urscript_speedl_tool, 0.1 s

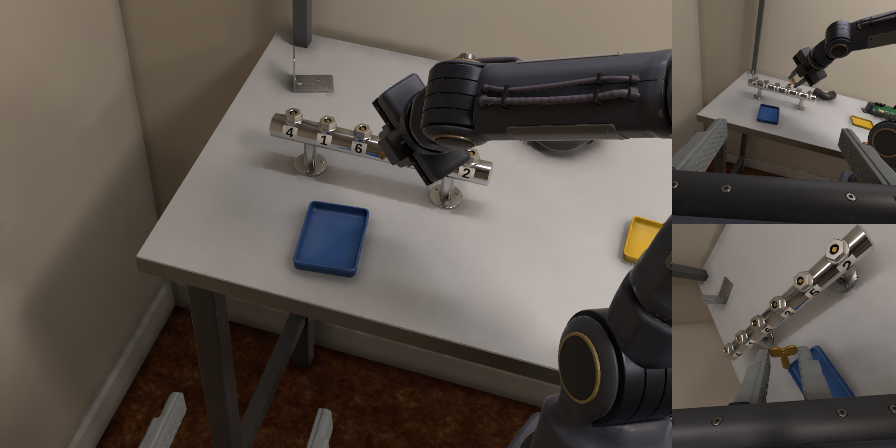R 86 748 824, -19 78 59, 57 58 -58, 27. L -59 639 384, 22 18 96, 97 -13 -19, 110. Camera 894, 1 73 68, 100 -2 0

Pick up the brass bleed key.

speedl(in_tool([0.016, -0.054, 0.036, 0.01, 0.11, -1.40]), a=5) # right
rq_move(255) # right
speedl(in_tool([0.000, 0.000, 0.000, 0.00, 0.00, 0.00]), a=5) # left
rq_move(0) # left
